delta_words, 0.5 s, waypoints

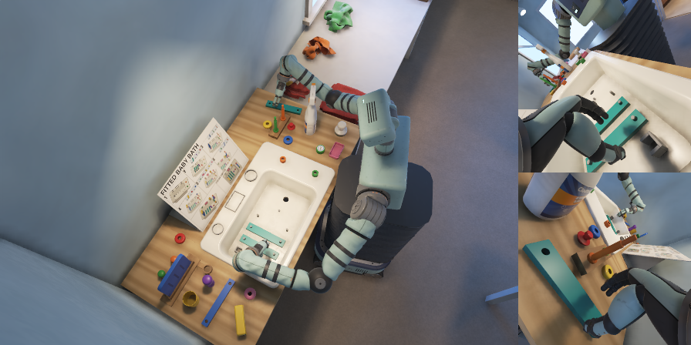R -17 1463 1197, -22 97 8, -35 0 -94, 52, tips 13 7 105, 18 71 105, 4 72 105. L -102 1507 408, 0 100 0, -48 0 -88, 50, tips 12 -8 105, 18 -71 106, 4 -71 105. Base. Camera 1597, -7 88 47, 100 8 0

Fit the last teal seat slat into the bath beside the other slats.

R left 2 down 38 near 2 close 7t500504500i500495500m500495500 L right 0 open 1t500500500i500499500m500499500 B500500500
